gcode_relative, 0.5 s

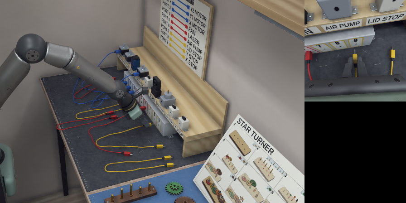R 13 -656 46, 0 -57 -82, -100 0 0, 11. Camera -1267 -195 1025, 79 -30 -54, -33 -94 4

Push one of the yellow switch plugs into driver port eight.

G91 G1 X35.1 Y6.6 Z-5.3 A0.0 B0.1 C3.7 S0.0
